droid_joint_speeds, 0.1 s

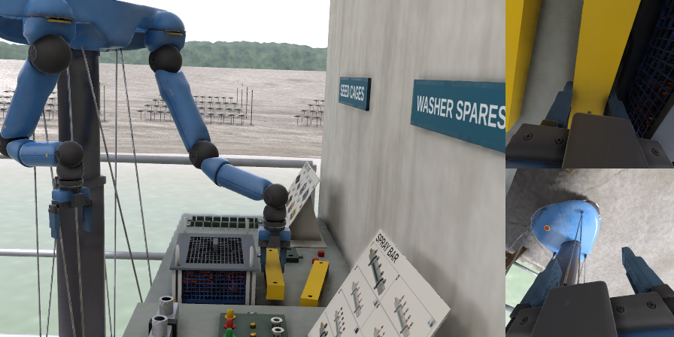R joints 0 -46 143 0 -97 0, 165 -215 995, 0 0 -100, 0 -100 0, 94. L joints -2 27 54 0 -81 -48, 586 201 880, 0 0 -100, -77 -64 0, 48. Torso joints 831. Base. Camera 1512 -1068 1459, -62 77 -17, 78 63 4

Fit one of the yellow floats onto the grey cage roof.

[-0.01, 0.00, 0.00, 0.00, 0.00, 0.01, 0.00, 0.00, -0.05, 0.20, 0.00, -0.13, 0.00, 0.55, 0.000, 0.000, 0.000, 0.00]
